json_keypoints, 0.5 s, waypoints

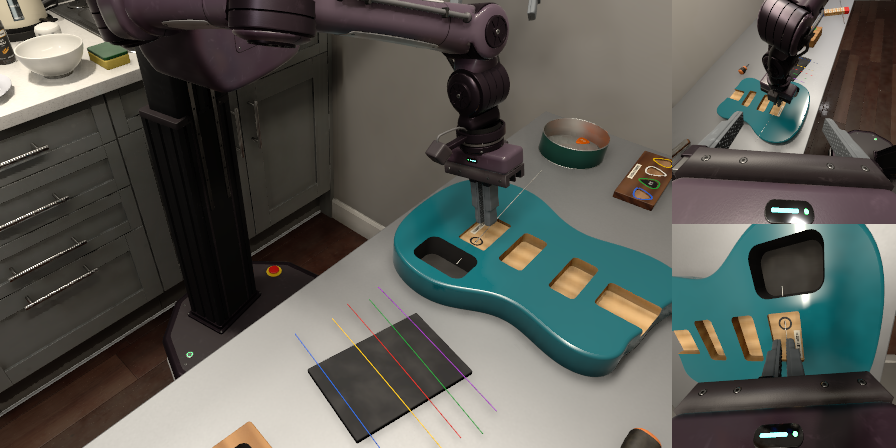R 585 -40 76, 24 -5 -97, -93 27 -25, 6. L 483 146 318, 25 -76 -60, -97 -14 -22, 110. Camera 746 -728 622, -41 64 -64, 84 54 -1
{"right": {"points": [555.6, -34.5, 192.5, 597.0, -43.6, 79.5, 572.8, -36.7, 73.1]}, "left": {"points": [453.6, 237.7, 389.3, 420.5, 136.9, 303.4, 546.0, 154.9, 332.3]}}

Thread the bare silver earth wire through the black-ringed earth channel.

{"right": {"points": [516.7, -64.3, 253.1, 582.7, -58.0, 148.7, 527.4, -41.9, 132.0]}, "left": {"points": [452.4, 236.8, 389.8, 419.4, 136.1, 303.8, 544.8, 154.1, 332.8]}}
